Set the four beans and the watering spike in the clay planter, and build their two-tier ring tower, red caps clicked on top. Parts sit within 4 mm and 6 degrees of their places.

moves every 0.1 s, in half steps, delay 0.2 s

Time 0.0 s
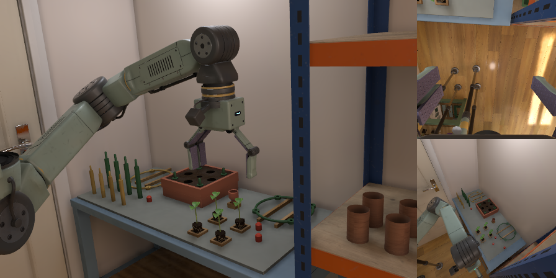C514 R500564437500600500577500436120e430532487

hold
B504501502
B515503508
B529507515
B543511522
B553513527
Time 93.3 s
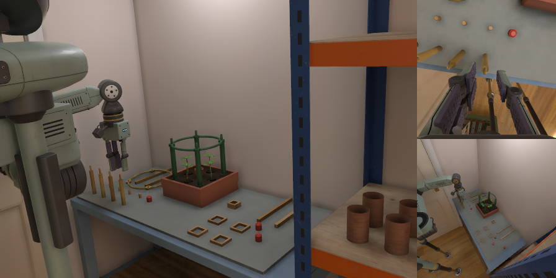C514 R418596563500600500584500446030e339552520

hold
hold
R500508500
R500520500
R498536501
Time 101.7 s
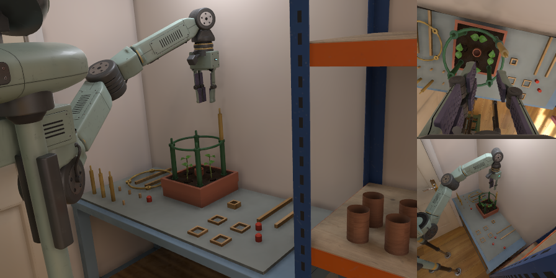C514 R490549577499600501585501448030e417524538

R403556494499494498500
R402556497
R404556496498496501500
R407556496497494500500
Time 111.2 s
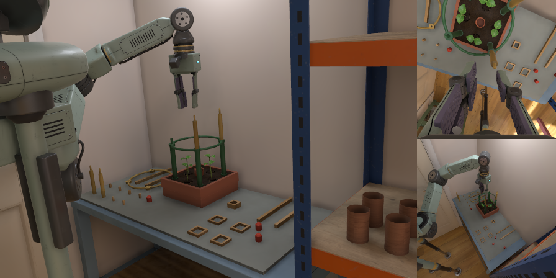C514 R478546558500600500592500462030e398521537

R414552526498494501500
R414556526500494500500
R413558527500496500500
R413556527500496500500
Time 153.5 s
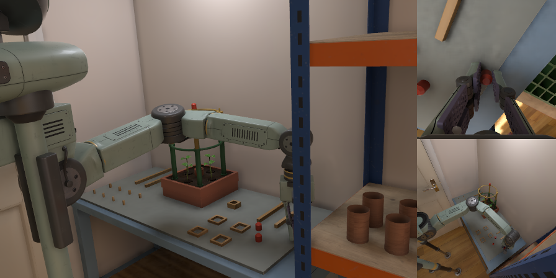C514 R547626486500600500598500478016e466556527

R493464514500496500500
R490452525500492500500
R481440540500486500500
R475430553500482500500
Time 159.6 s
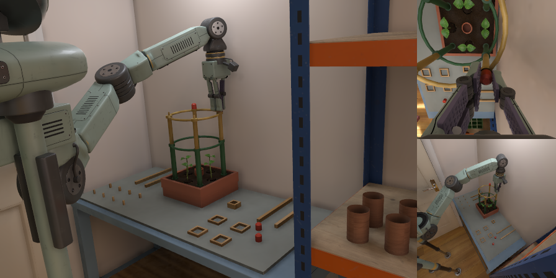C514 R504555578501600500568499574016e430527537

hold
R500502500500500500510
hold
hold
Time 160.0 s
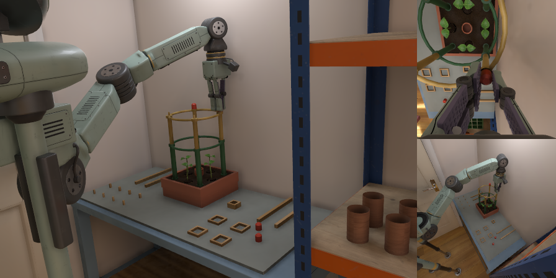C514 R504555578501600500568500573016e430527537

hold
hold
R500492500
R500482497500500500506
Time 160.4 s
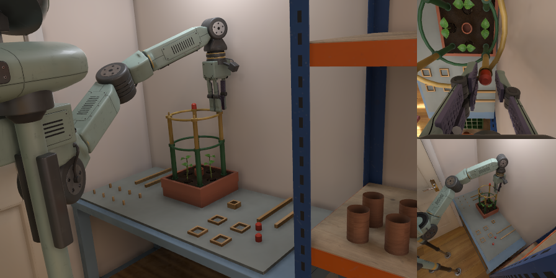C514 R504555578501600500568500574026e430527537

R505472490500498500500
R513468481500496500500
R521476466500492500500
R528492450500490500500
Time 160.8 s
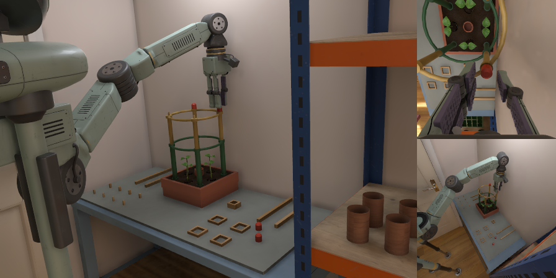C514 R505550576501600500567500574032e433525534

R533518437500486500500
R537548426498484501500
R536570422498484501500e484508512
R533578422500484500500
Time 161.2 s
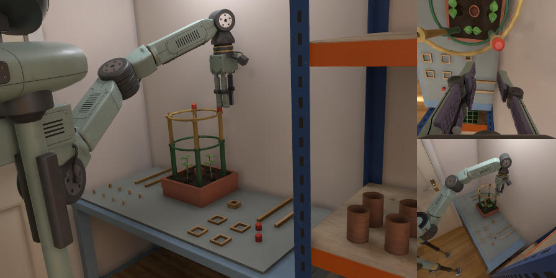C514 R512553563500600500559500580032e432524534

R529580423500484500500
R526580425499484498500e500540521
R523582422499484498500e504546523
R522582421499486498500e506536516
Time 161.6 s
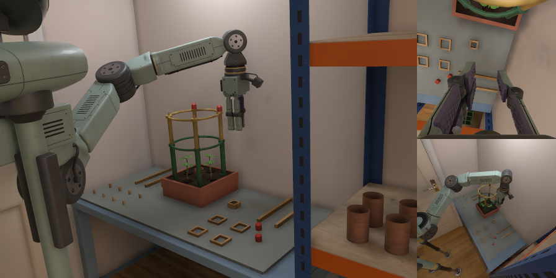C514 R518570547500600501550499587032e430528537

R519580421500486500500
R516580420498484501500
R512584419497484500500e520550514
R509584418499484498500e520554514
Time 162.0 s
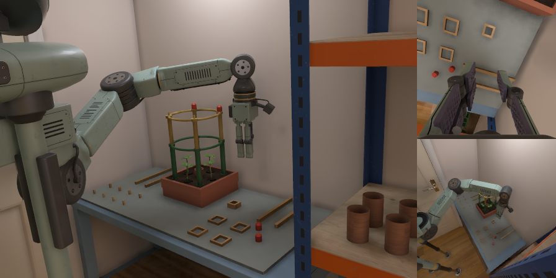C514 R522587531500600501540499592032e433534540

R508582420499484498500
R503580418500484500500
R501574425500486500500
R500560439500490500500
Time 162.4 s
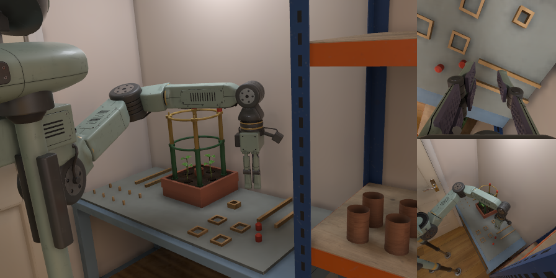C514 R524604513500600500529500596032e438543541

R501546455499492498500
R500530469497494500500
R497516484
hold
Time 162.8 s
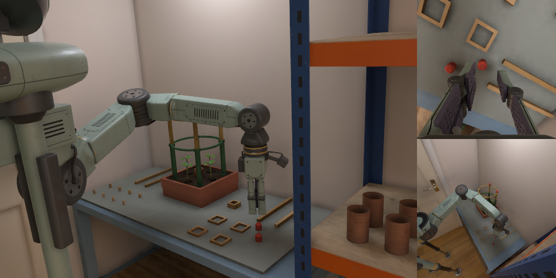C514 R524615503500600500523500597032e441546540

R500500500
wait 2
R500504500
R500512500
R500524500
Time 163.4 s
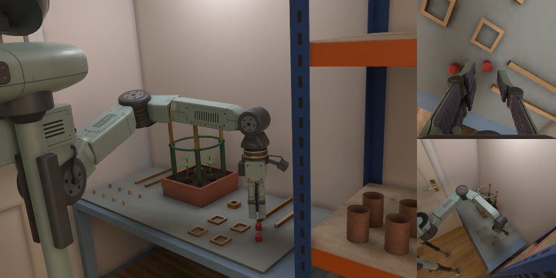C514 R524615502500600500522500597032e442547540

R500532500
R500536500
R500534500
R500526500
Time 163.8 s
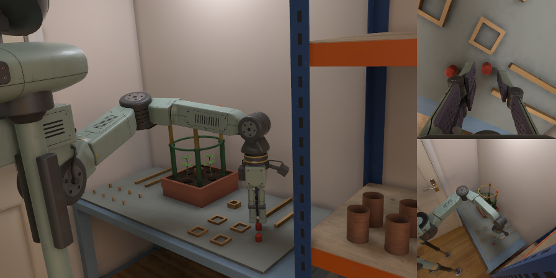C514 R524621502500600499522500597032e442550541

R500516500502500499468
R498506501
R500502500
R500502500
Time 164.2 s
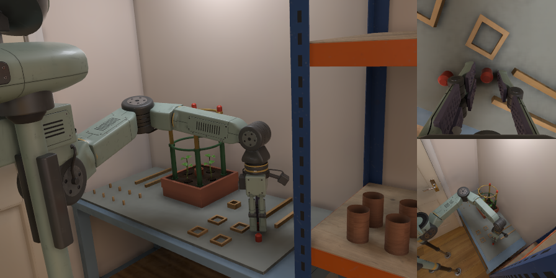C514 R524625502500600500522500597028e443551541

hold
hold
R498492501
R497480503
